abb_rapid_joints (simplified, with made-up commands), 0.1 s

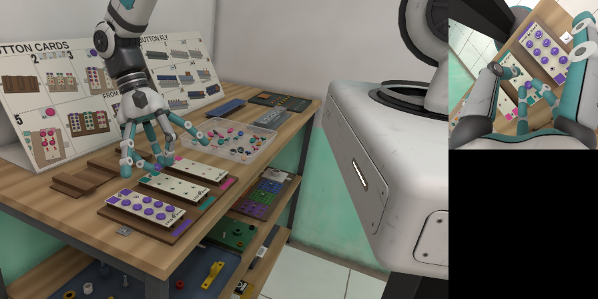R joints 25 47 98 3 64 3, 448 -168 88, -43 25 -87, 75 -43 -50, 30, tips 0 -22 146, 103 -34 136, 14 18 146, -16 19 146, -103 -33 137. Torso joints 780. Base. Camera 264 410 393, 9 -91 -41, -99 -13 8
MoveAbsJ [25.1,47.3,98.4,2.9,64.3,2.6], v10, fine, tool0;
g_MoveTo 30.1;
Set_thumb [0.0,-21.5,145.7];
Set_index [103.4,-33.6,136.4];
Set_middle [14.4,18.2,146.0];
Set_ring [-15.6,18.7,146.4];
Set_little [-102.9,-33.3,136.7];
Set_torso [780.0];
Set_base [0.0,0.0,0.0];

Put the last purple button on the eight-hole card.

MoveAbsJ [25.7,49.1,96.0,7.4,67.4,7.4], v200, fine, tool0;
g_MoveTo 27.9;
Set_thumb [0.0,-22.2,144.9];
Set_index [103.2,-33.4,136.6];
Set_middle [12.4,17.6,145.5];
Set_ring [-13.4,17.9,145.3];
Set_little [-103.0,-33.4,136.6];
